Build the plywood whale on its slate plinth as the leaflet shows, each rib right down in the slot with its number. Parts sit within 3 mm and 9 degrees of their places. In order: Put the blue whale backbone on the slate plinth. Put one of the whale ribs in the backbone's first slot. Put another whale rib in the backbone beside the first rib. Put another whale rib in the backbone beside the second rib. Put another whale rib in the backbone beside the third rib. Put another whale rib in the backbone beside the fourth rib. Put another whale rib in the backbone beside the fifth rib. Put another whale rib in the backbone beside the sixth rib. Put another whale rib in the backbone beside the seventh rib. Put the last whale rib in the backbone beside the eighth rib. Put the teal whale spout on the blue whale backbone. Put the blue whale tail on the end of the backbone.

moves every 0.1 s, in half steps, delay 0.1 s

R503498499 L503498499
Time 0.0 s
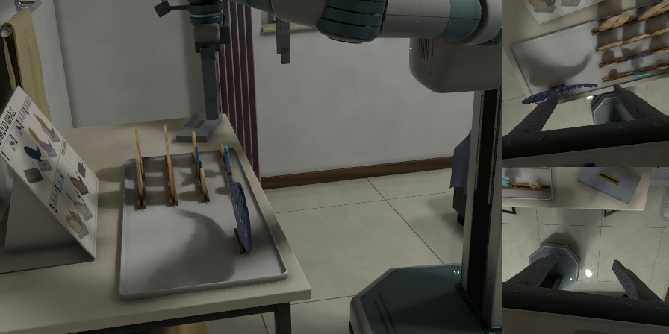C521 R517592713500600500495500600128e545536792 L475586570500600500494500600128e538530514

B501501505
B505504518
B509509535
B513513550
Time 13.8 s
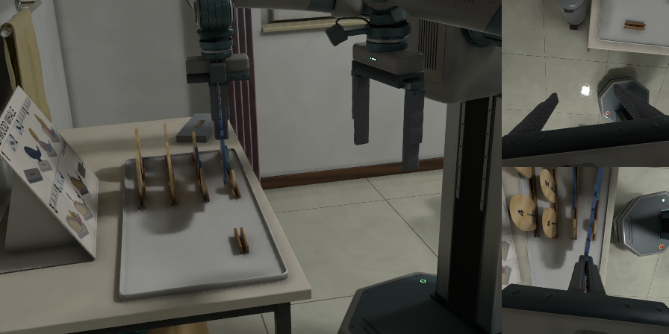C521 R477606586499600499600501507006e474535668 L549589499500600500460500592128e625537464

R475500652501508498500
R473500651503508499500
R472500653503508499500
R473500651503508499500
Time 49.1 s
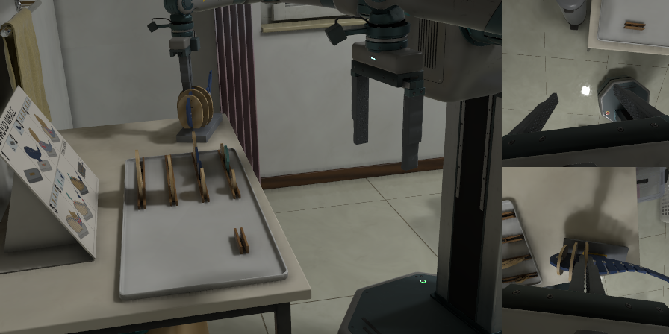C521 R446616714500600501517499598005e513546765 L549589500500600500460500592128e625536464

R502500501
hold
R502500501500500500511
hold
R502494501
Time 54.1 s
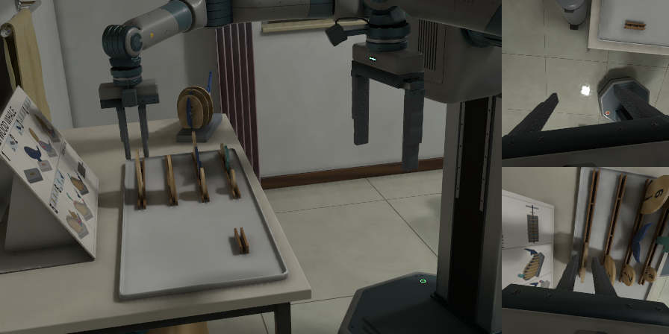C521 R426623605500600501599500516030e472547676 L549589499500600500460500592128e625537464

hold
hold
R501500503500500500470
hold
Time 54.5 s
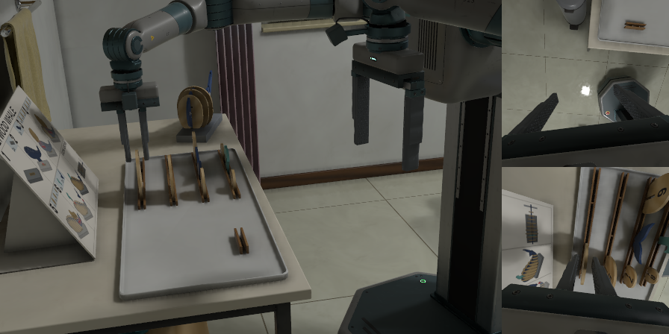C521 R426624605500600500599500516030e472548676 L549589499500600500460500592128e625537464

hold
hold
R502494501
R502472501e500480496 Le496502500
R503442506499498502500
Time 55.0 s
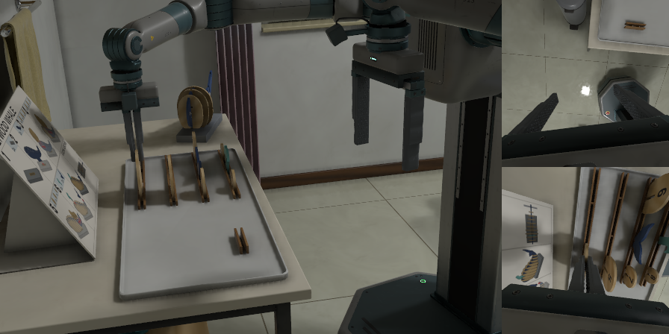C521 R426624605500600501599500516005e472548676 L549589499500600500460500592128e625537464

R507412527499492502500
R511396555500484500500
R518406592500474500500
R523424618499466497500
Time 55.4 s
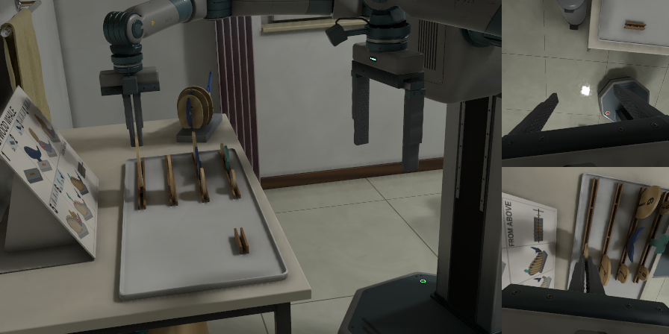C521 R427614607499600500598501519005e472541680 L549589499500600500460500592128e625537464

R526442636499460497500
R528452645499456497500
R531458648501454498500
R532460651501454498500
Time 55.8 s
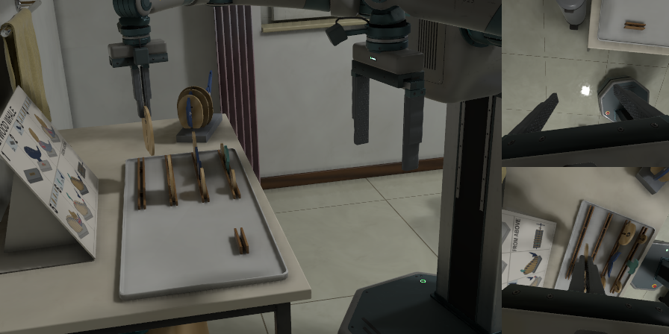C521 R430603627499600500592501538005e475536700 L549589499500600500460500592128e625537464

R530460650501454498500
R530460650501456498500
R530462650501456498500e554492618
R530462650501456498500
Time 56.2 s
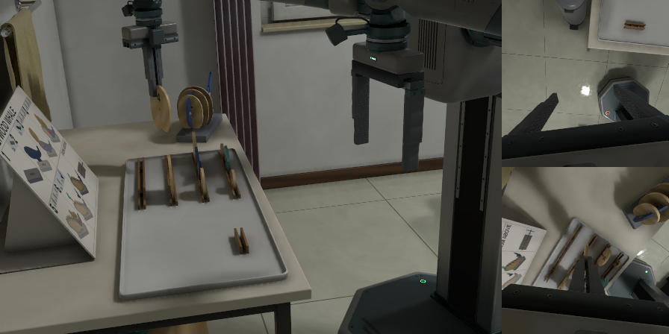C521 R435596653499600500578501562005e483535727 L549589499500600500460500592128e625537464

R531460648501454498500
R531460648501454498500
R531460648501454498500
R531460648501456498500
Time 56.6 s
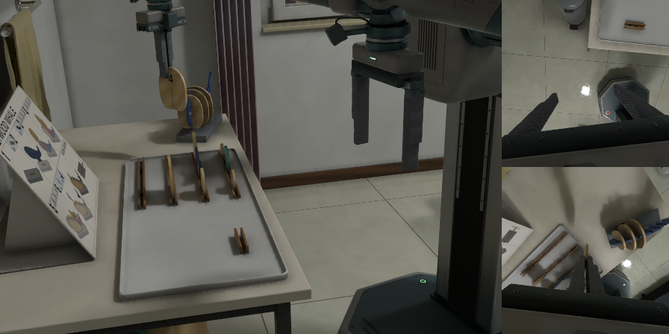C521 R439591673500600500563501578005e491535740 L549589499500600500460500592128e625537464

R529460647500456500500
R529460647500456500500
R529462647502456501500
R529466643503456499500
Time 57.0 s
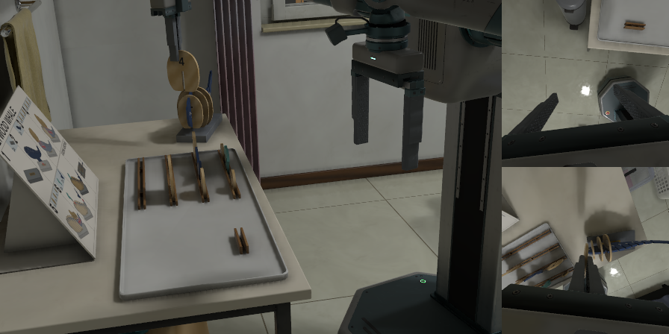C521 R443585696500600499542501591005e503536755 L549589499500600500460500592128e625537464

R527488620503464499500
R521510591503472499500
R514520559500482500500
R508516533500490500500
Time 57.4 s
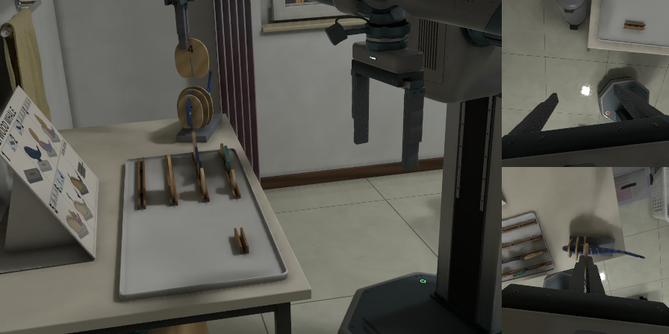C521 R447582716500600500522500597005e513539764 L549589500500600500460500592128e624537464

R504508516
hold
hold
hold
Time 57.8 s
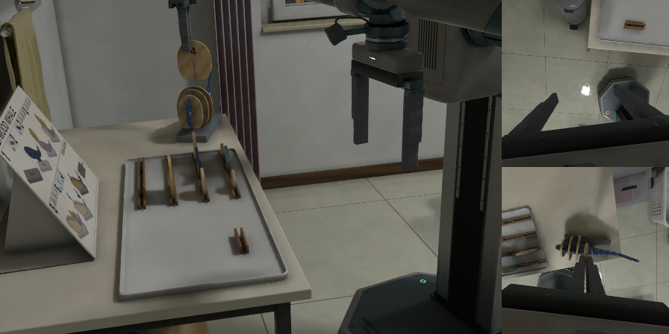C521 R447584721500600500518500598005e515541767 L549589500500600500460500592128e624537464

hold
hold
hold
R504496498
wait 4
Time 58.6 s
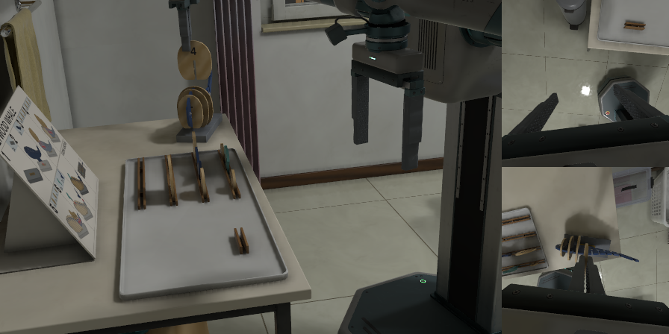C521 R448584720500600500518500598005e515541767 L549589500500600500460500592128e624537464

R501514498502498501500
R500528500e500500500
R500538500e500500500
R502540501
R503550499
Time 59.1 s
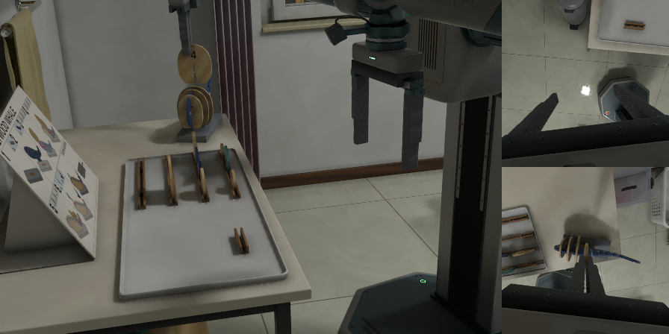C521 R447588720500600501517499599005e516541767 L549589499500600500460500592128e624537464

R503560499
R503568499
R502568501
R502562501
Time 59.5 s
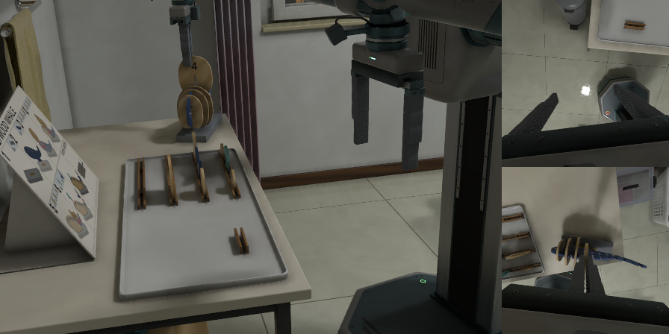C521 R447597720500600501517499599005e517542768 L549589500500600500460500592128e624537464

R502556501
R503562499
R504570500
R503568499
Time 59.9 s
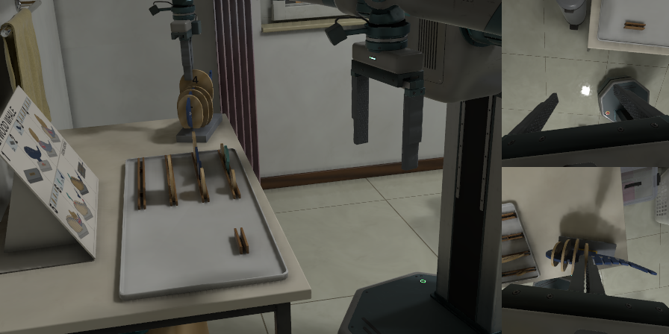C521 R447608720500600501517499599005e518545768 L549589500500600500460500592128e624537464

R502554501
R503534499
hold
R503504499
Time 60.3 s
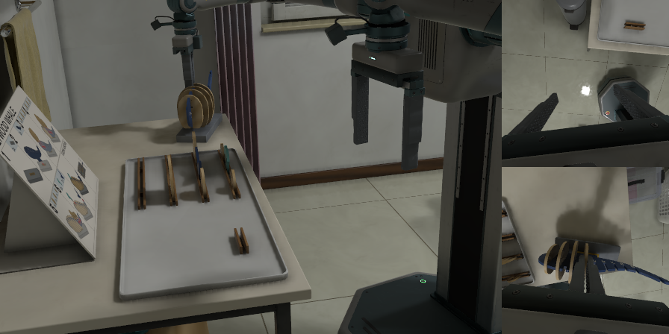C521 R447616721500600501517499599005e518546769 L549589500500600500460500592128e624537464

hold
hold
R502498501500500500511
hold
